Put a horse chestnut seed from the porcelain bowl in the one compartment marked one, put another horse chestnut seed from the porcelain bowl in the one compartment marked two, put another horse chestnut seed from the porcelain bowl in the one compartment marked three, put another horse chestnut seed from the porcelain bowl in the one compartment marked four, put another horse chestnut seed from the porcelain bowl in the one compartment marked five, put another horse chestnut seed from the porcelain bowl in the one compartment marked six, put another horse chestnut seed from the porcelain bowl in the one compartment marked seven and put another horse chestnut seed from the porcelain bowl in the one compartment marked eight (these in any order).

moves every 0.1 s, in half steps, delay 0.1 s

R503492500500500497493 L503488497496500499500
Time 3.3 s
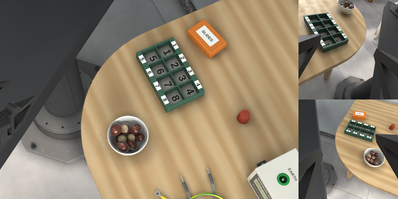C567 R446719348559549564580478444066 L519750450473544414404497528066

R511496496500502500500
R523502488500506506493
R547522479500510516500 L503488497
R572544472498516527500
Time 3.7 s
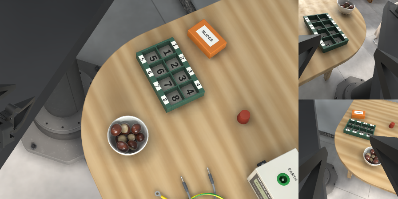C567 R448721347559550563579482441052 L519750450473543414404497528066

R591564470495518533500
R600576472493520536500
R600584478490520533500
R602588485487520531500
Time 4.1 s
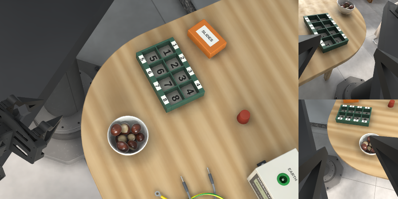C567 R462734342553564556574497433052 L519750450473543414404497528066

R600592494485518527500
R601598502482516524500
R597600512480514520500
R597602519477512517500
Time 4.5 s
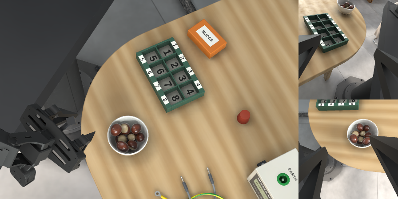C567 R476751342546576545567504426052 L519750450473543414404497528066

R595604531477510512500
R591608541475508508500
R583600547478506505500
R572586548479502500500
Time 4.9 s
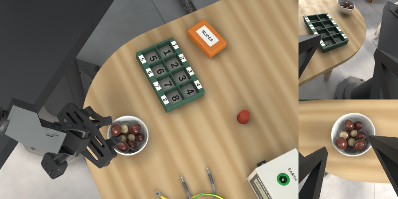C567 R489770347541585533562500422052 L519750450473543414404497528066

R559564542484500497500
R545542533488500495500
R533522523
hold
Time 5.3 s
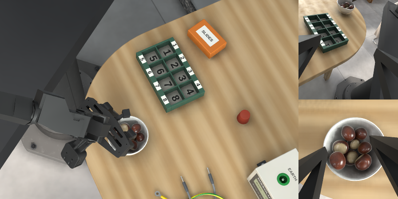C567 R495781352540588527562495422052 L519750450473543414404497528066

hold
hold
R513486503501502496493
R503488503512512505500
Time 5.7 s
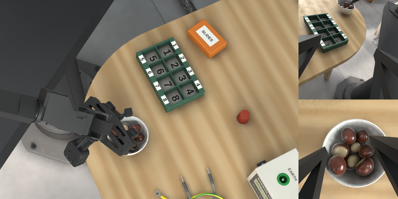C567 R496782353540588526562495422046 L519750450473543414404497528066

R490492499523524517493
R474500496535534530500
R462506492541542535495
R464510493543542536500
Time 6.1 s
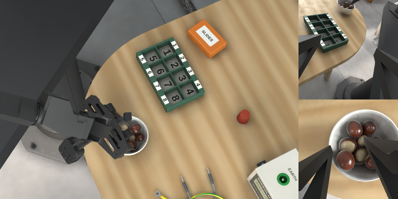C567 R491783353532588534549515414034 L519750450473543414404497528066

R469516500540538534500
R480522504527526523500
R492526509
R499522510506506502500
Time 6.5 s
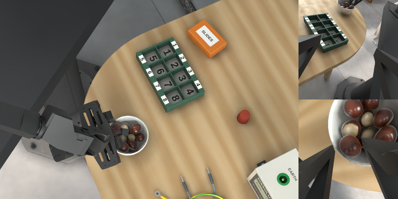C567 R487787353525586544532535412034 L519750450473543414404497528066

R502516507
R505508507
R503504505501498498493
hold
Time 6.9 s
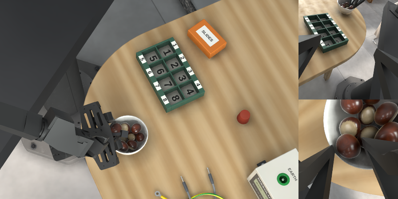C567 R487789355525586545531537412028 L519750450473543414404497528066

R503500497498500499493
hold
hold
hold
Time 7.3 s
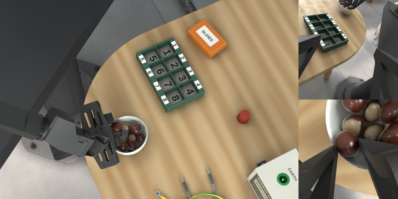C567 R487790355524586545531537413026 L519750450473543414404497528066

R510474501500500494493
R515448507499500492504
R518418516500492482500
R527396531499484470500
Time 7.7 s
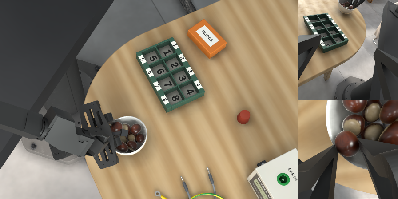C567 R487787355525586545532537412026 L519750450473543414404497528066

R540416561500478463500
R558448589498476462500
R568472611500476463500
R572486625500476463500
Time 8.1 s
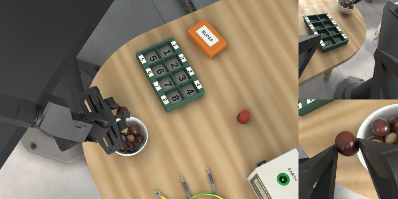C567 R493779365533581548548529417026 L519750450473543414404497528066

R571494626501476464500
R572494628501478464500
R574494626501478464500
R575494627501478464500
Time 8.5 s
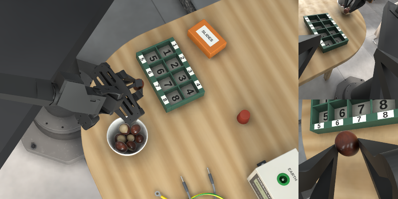C567 R503781384540575552562519424026 L519750450473543414404497528066

R575496627501478464500
R572498625503480466500
R563498614502482470500
R553498598502484473500
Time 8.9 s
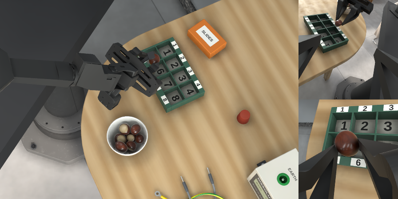C567 R512784403545569557574508433026 L519750450473543414404497528066

R541492575503488479500
R533488554503492484500
R524482534
R519478521502498491500
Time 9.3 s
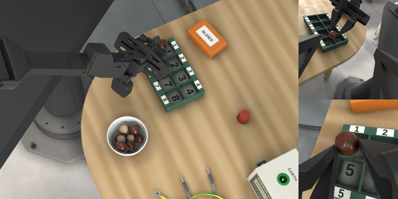C567 R517786412546566560577503437026 L519750450473543414404497528066

hold
R511476512
R509478511
R511486515505498491500
R516494519506496490500
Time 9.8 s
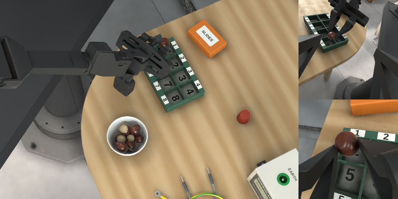C567 R517787412547565560577502437026 L519750450473543414404497528066

R516502519
R514506517
R513500516503500497500
R512494513
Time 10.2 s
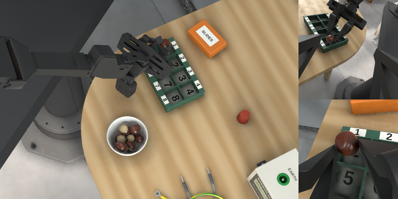C567 R518790413547563561578501438026 L519750450473543414404497528066

R510486513503500497500
hold
hold
R509478511
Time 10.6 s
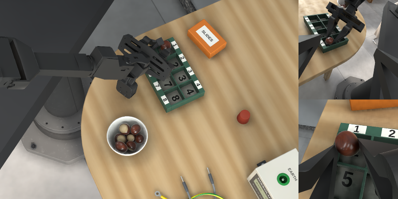C567 R518792413547564561578502438026 L519750450473543414404497528066

hold
hold
R509476511504500495510
R509476511504500495503
hold
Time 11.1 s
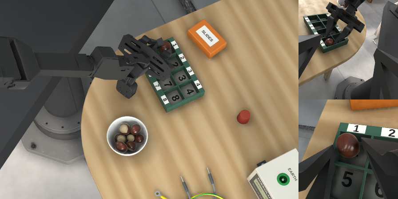C567 R518792413547564561578502437036 L519750450473543414404497528066

hold
hold
R508476509501498496500
hold
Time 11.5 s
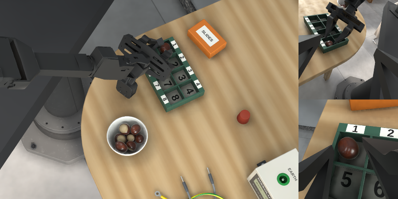C567 R518792413547564561578502437029 L519750450473543414404497528066

hold
R509476511
hold
hold
R508476512504500495500
